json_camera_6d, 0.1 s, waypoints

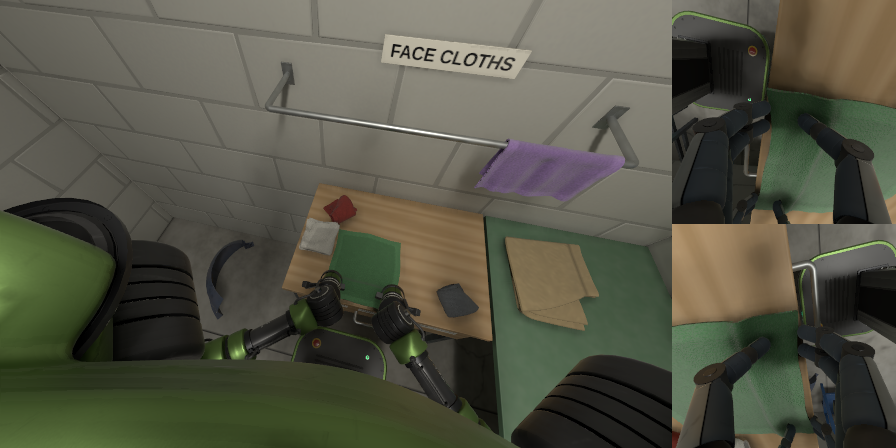R 161 272 790, 2 45 89, -34 84 -41, 30, tips 0 -24 145, 12 23 146, -12 23 146. L -14 234 811, 1 44 90, 14 -89 44, 30, tips 0 24 145, 12 -23 146, -12 -23 146. Base. Head 14 60. Camera 1638, 0 -50 -87
{"right": {"position": [0.161, 0.272, 0.790], "rotation": [0.940, 0.298, -0.168, -0.342, 0.843, -0.415], "gripper": 0.030, "thumb": [0.000, -0.024, 0.145], "index": [0.012, 0.023, 0.146], "middle": [-0.012, 0.023, 0.146]}, "left": {"position": [-0.014, 0.234, 0.811], "rotation": [-0.990, -0.122, 0.069, 0.140, -0.888, 0.439], "gripper": 0.030, "thumb": [0.000, 0.024, 0.145], "index": [0.012, -0.023, 0.146], "middle": [-0.012, -0.023, 0.146]}, "base": [0.000, 0.000, 0.000], "head": [0.243, 1.046]}

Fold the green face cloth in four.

{"right": {"position": [0.163, 0.271, 0.793], "rotation": [0.940, 0.295, -0.173, -0.342, 0.835, -0.431], "gripper": 0.011, "thumb": [0.000, -0.020, 0.145], "index": [0.012, 0.018, 0.146], "middle": [-0.012, 0.019, 0.146]}, "left": {"position": [-0.014, 0.232, 0.815], "rotation": [-0.991, -0.113, 0.067, 0.131, -0.879, 0.459], "gripper": 0.020, "thumb": [0.000, 0.019, 0.145], "index": [0.012, -0.019, 0.146], "middle": [-0.012, -0.018, 0.146]}, "base": [0.000, 0.000, 0.000], "head": [0.248, 1.047]}
